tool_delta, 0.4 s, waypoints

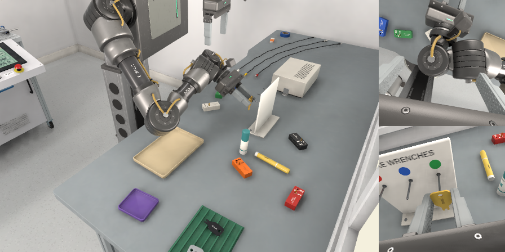R 211 541 839, 72 48 -51, -58 0 -81, 27. L 86 333 922, 0 100 0, -49 0 -87, 110. Camera 1459, -1 62 79, 100 1 0

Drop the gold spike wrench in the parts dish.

R490509481503499499473
